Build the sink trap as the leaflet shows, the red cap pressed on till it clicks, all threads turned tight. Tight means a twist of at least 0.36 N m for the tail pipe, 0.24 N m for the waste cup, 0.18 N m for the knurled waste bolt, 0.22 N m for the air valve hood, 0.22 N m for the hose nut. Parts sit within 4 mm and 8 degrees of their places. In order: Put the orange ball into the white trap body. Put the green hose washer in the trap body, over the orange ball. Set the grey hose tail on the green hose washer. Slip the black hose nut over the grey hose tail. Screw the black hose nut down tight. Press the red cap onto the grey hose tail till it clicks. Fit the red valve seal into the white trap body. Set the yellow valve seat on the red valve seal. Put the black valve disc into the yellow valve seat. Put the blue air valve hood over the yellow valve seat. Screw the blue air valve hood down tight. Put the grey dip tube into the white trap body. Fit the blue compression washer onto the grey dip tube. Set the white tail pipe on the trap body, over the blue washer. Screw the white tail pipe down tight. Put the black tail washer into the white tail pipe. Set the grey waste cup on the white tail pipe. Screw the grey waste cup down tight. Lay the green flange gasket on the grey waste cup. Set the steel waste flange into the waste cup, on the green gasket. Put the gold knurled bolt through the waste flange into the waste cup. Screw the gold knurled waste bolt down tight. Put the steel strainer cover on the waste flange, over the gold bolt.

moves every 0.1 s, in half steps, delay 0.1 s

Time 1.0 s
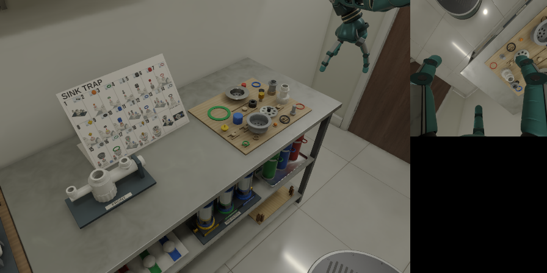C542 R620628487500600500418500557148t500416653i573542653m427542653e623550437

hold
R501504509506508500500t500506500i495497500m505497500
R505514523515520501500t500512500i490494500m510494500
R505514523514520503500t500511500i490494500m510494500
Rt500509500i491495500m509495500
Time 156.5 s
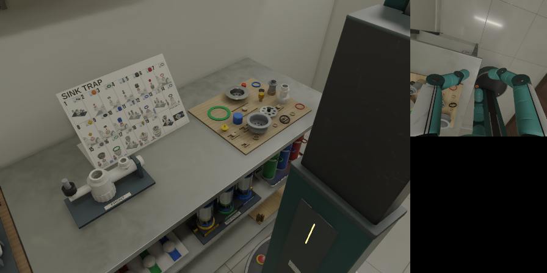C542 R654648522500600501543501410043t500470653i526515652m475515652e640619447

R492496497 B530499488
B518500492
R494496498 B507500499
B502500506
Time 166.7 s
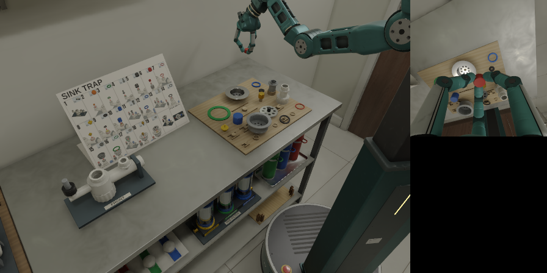C542 R542643549501600500598499481018t500484652i516509652m485509652e590612494

Ri491493495 B468500507
Ri491493495 B457500509
Ri491493495 B447499512
Ri491493495 B440499513
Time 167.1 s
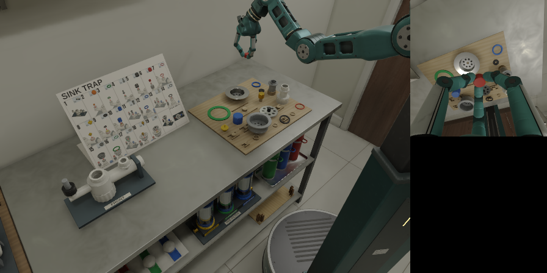C542 R541643536501600499598499483018t500484652i516509652m485509652e590612482

Ri491493495 B437499512
Ri491493495 B436499511
Ri491493495 B439499512
Ri491493495 B444499511
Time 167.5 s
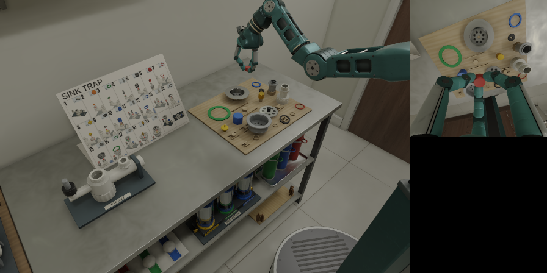C542 R539643505501600500599499486018t500484652i516509652m485509652e590612454

Ri491493495 B453500509
Ri491493495 B463500507
Ri491493495 B475500506
Ri491493495 B488500504
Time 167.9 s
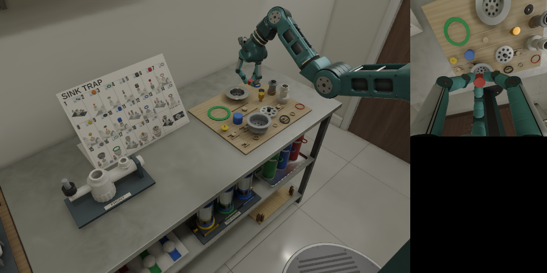C542 R539643482501600500599499489018t500484652i516509652m485509652e591612432

Ri491493495 B498500504
Ri491493495 B501500510
Ri491493495 B501500520
Ri491493495 B500500530
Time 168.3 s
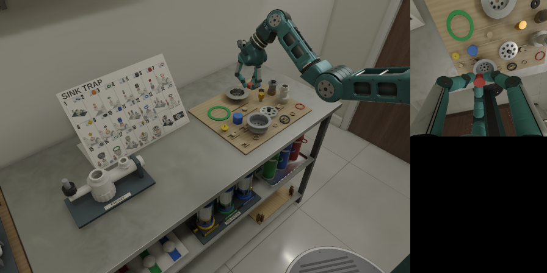C542 R537643478501600500600499491018t500484652i516509652m485509652e590612428

R498496493i491493495 B500500539
R497498495i491493495 B500500547
Ri491493495 B500500553
Ri491492495 B500500560
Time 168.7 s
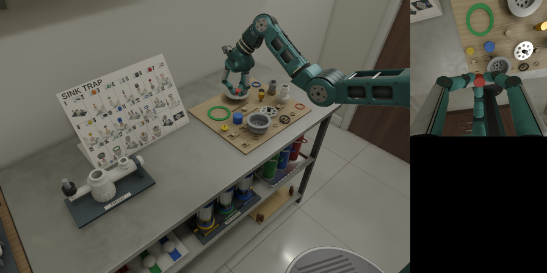C542 R523643465501600500600499502018t500484652i516509652m485509652e582612422

R500500500i491492495 B500500566
R499500496i491492495 B500500571
Ri491492495 B500500575
Ri491492495 B500500579
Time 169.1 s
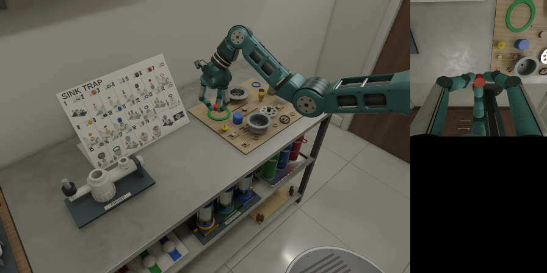C542 R503643441501600500598499521018t500484652i516509652m485509652e569612410

Ri491492495 B500500581
Ri491492495 B500500584
Ri491492495 B500500583
Ri491492495 B500500583
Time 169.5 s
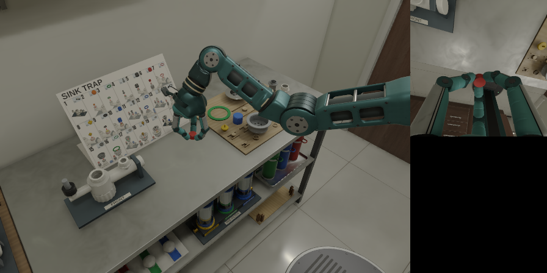C542 R484643405501600500590499544018t500484652i516509652m485509652e556613391

Ri491492495 B500500581
R500498500i491492495 B500500578
Ri491492495 B500500575
Ri491492495 B500500570
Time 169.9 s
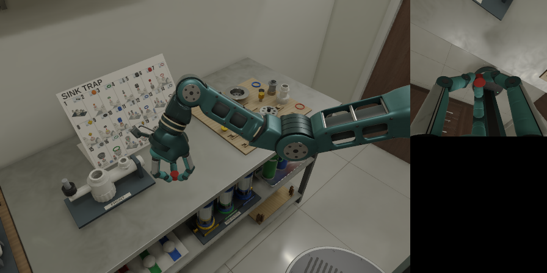C542 R475643366501600500577499564018t500484652i516509652m485509652e548612369

Ri491492495 B500500563
Ri491492495m509494495 B500500557
Ri491492495 B500500551
R501500503i491492495 B500500543
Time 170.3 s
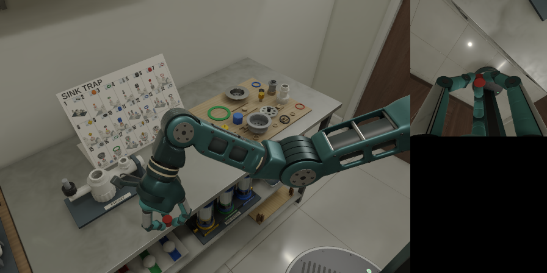C542 R475643334501600501563499578018t500484652i516509652m485509652e546612351

Ri491492495 B500500534
R499500504i491492495 B500500525
Ri491492495m509494496 B500500517
R499500504i491492495m509494496
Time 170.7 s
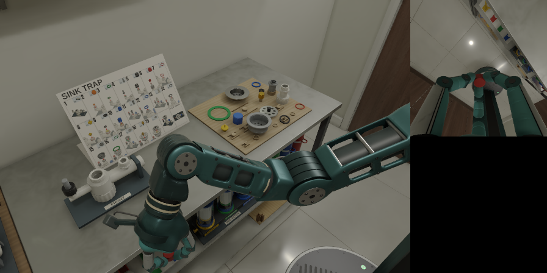C542 R477643316501600501554499584018t500484652i516509652m485509652e546612341

Ri491492495 B505500502
Ri491492495m509494495 B515500499
Ri491492495m509494495 B528500500
Ri491492495m509494495 B540500500
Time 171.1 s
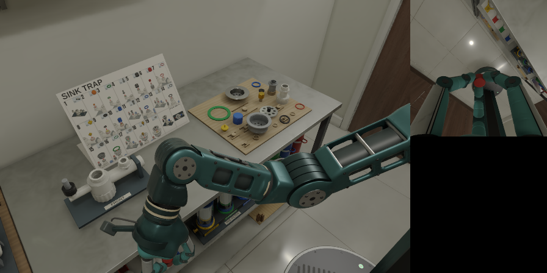C542 R476643315500600501553499585018t500484652i516509652m485509653e543612341

Ri491492495 B551500500
Ri491492495 B558500500
Ri491492495 B562500501
Ri491492495 B564500501
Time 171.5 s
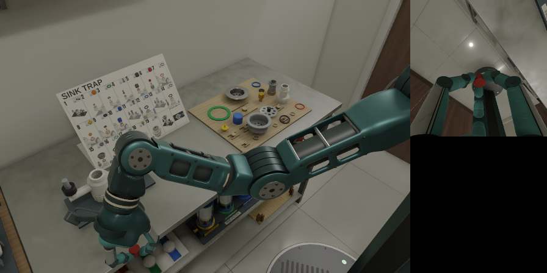C542 R456643321500600501553499585018t500484652i516509652m485509652e524612346

Ri491492495 B564500501
Ri491492495 B561500501
Ri491492495 B554500501
Ri491492495 B545500500
